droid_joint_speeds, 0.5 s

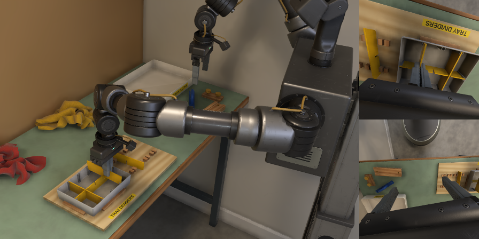R joints 144 13 -130 119 -43 35 -168, 436 -129 308, 0 0 -100, 0 100 0, 110. L joints 94 22 -112 72 -72 10 130, 617 243 74, 0 0 -100, 18 98 0, 2. Torso joints 802. Camera 79 1191 990, 26 -80 -54, -94 -34 6

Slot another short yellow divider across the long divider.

[-0.01, 0.00, 0.00, 0.01, 0.00, -0.02, 0.00, 0.00, -0.04, -0.02, -0.06, -0.02, 0.08, 0.00, 0.01, 1.00, 0.006]
